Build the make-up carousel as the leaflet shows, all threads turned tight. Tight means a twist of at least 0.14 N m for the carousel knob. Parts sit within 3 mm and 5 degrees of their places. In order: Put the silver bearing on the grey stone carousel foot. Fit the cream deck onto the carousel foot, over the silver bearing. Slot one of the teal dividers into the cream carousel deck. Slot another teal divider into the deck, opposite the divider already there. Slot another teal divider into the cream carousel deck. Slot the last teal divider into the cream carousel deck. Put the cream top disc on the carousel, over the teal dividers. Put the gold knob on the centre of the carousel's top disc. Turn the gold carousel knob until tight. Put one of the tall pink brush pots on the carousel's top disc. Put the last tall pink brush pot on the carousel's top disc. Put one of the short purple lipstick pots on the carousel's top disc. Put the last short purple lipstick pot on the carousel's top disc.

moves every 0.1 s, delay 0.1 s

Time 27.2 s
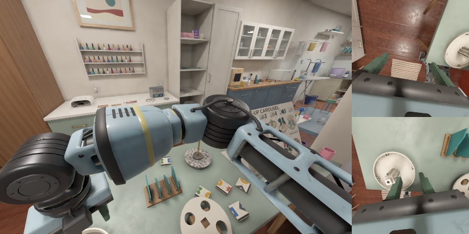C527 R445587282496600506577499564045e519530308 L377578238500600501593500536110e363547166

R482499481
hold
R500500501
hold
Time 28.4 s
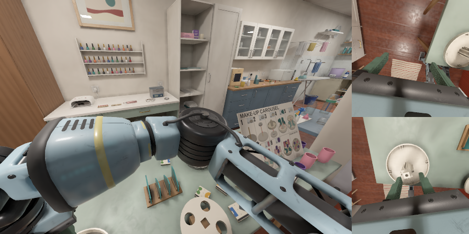C527 R436586273499600501576500565045e508535302 L377579238500600501593500536110e363547166

R496514492499497499500
R496521494500498499500
R498519496500499500500
R499514498
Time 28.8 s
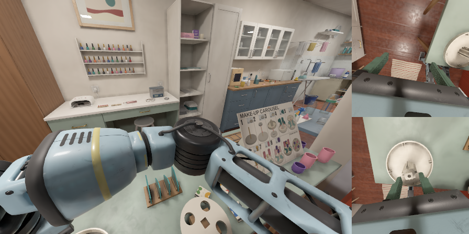C527 R435592270500600501573500568045e506540301 L377579238500600501593500536110e363547166

R500508500
R500506500
hold
hold
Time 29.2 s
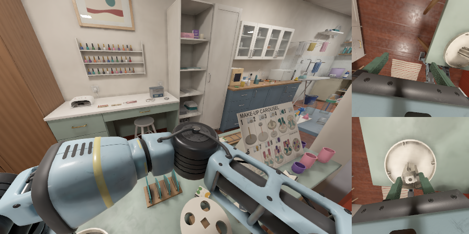C527 R434597270499600500573500568045e505543301 L377578238500600501593500536110e363547166

R500500500500500500460
R500500500500500500460
R500500500500500500460
R500500500500500500468
